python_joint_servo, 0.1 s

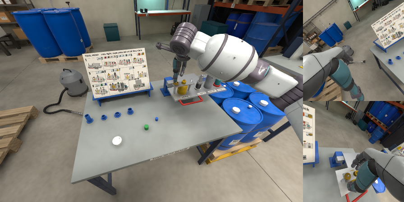R joints 96 53 -59 114 44 -108 86, 737 -307 298, 0 1 -100, 74 -67 0, 56, tips 21 20 153, 33 96 155, 9 96 155. L joints 60 79 -4 109 77 -86 20, 636 544 433, 1 0 -100, -100 -1 -1, 119, tips 21 14 152, 30 -130 154, 6 -130 154. Torso joints 430. Base. Head -14 44. Camera 219 -20 647, 70 -18 -69, -24 -97 0
right.servo_j([1.674, 0.927, -1.022, 1.984, 0.773, -1.893, 1.498])
right.gripper.move(0.056)
right.move_thumb(0.021, 0.020, 0.153)
right.move_index(0.033, 0.096, 0.155)
right.move_middle(0.009, 0.096, 0.155)
left.servo_j([1.048, 1.379, -0.061, 1.909, 1.338, -1.493, 0.352])
left.gripper.move(0.119)
left.move_thumb(0.021, 0.014, 0.152)
left.move_index(0.030, -0.130, 0.154)
left.move_middle(0.006, -0.130, 0.154)
torso.move(0.430)
base.move(0.000, 0.000, 0.000)
head.move(-0.246, 0.766)

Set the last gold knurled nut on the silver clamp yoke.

right.servo_j([1.744, 0.951, -1.057, 2.026, 0.843, -1.934, 1.545])
left.servo_j([1.046, 1.380, -0.060, 1.910, 1.338, -1.492, 0.352])
left.move_thumb(0.021, 0.013, 0.152)
base.move(0.000, 0.000, 0.001)
